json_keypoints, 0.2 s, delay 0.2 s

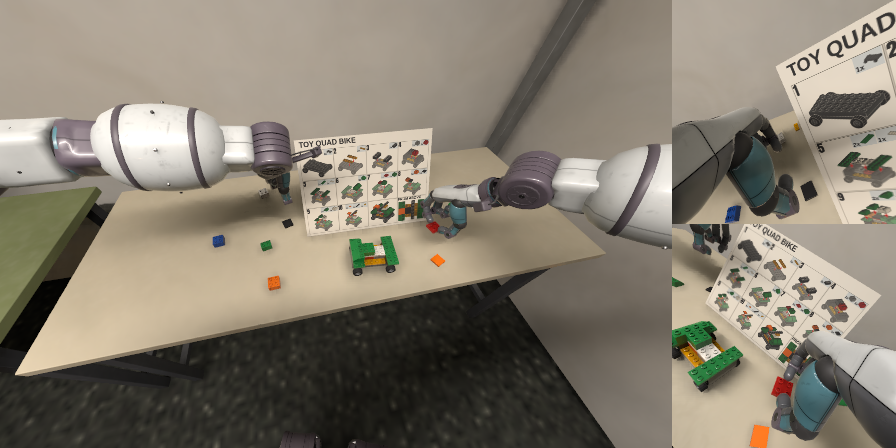R 646 -230 107, -13 5 -99, 86 49 -9, 13, tips 24 34 134, 26 79 136, 9 56 80. L 705 230 136, 1 0 -100, -81 -58 -1, 26, tips 24 -26 133, 25 -90 135, 9 -55 93. Base. Head 6 51. Camera 218 8 608, 63 7 -77, 11 -99 0
{"right": {"points": [661.5, -235.8, 225.9, 631.9, -237.9, 108.5, 660.7, -221.4, 105.7], "thumb": [24.1, 33.6, 134.3], "index": [26.3, 79.0, 136.0], "middle": [8.9, 55.7, 80.3]}, "left": {"points": [703.4, 230.3, 255.7, 686.2, 216.4, 135.5, 723.6, 243.4, 135.9], "thumb": [24.3, -25.9, 133.1], "index": [25.0, -90.0, 134.8], "middle": [8.9, -54.8, 92.6]}, "base": [0.0, 0.0, 0.000], "head": [0.109, 0.885]}

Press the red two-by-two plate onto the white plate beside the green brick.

{"right": {"points": [630.9, -145.1, 223.9, 599.0, -139.1, 108.0, 617.7, -132.7, 104.9], "thumb": [25.1, 48.7, 128.0], "index": [28.6, 64.2, 128.9], "middle": [8.9, 55.6, 80.2]}, "left": {"points": [703.1, 230.5, 255.6, 685.7, 216.5, 135.5, 723.4, 243.6, 135.8], "thumb": [24.4, -25.8, 133.1], "index": [25.0, -89.6, 134.8], "middle": [8.9, -55.0, 92.0]}}
